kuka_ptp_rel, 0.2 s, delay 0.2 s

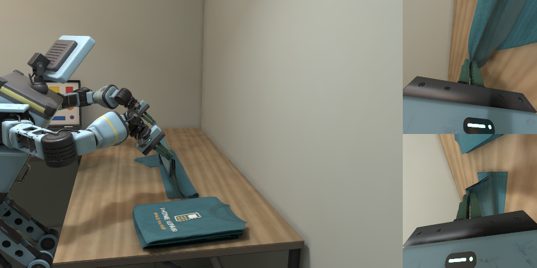R joints 119 60 -80 109 55 -67 -36, 642 -313 977, 73 1 -68, -68 0 -73, 4. L joints 120 60 -82 109 54 -66 -35, 642 314 978, 74 0 -68, -68 0 -74, 5. Torso joints 350. Base. Camera 435 -1766 1425, 22 95 -24, 98 -22 3

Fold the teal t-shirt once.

R: PTP_REL {A1 -0.07, A2 0.10, A3 -0.01, A4 0.15, A5 -0.07, A6 0.03, A7 0.08}
R: GRIP(2.4)
L: PTP_REL {A1 -0.12, A2 0.07, A3 -0.03, A4 0.12, A5 -0.13, A6 0.06, A7 0.11}
L: GRIP(0.0)
